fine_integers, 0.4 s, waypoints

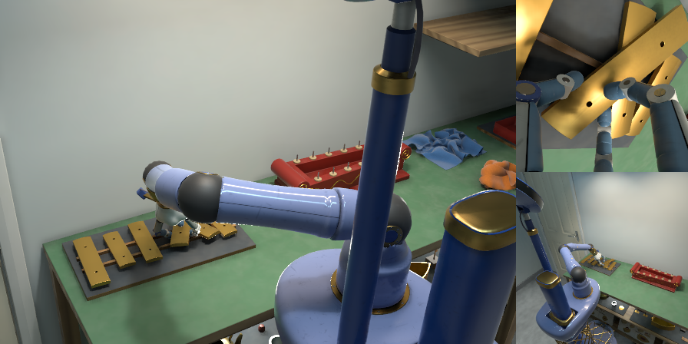R 592 172 44, 30 -33 -89, -6 -94 33, 33, tips 0 -32 146, 9 5 138, -25 19 146. Base. Camera -627 735 1042, 71 -47 -52, -53 -85 4
59161,17152,4357,27645,-159,4354,3330,0,-3156,14591,942,542,13804,-2536,1873,14606,0,0,0

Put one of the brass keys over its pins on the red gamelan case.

58019,17736,4400,28874,1131,5237,1857,-100,-648,13490,1745,1270,14531,-351,-1332,12707,0,-19,-2
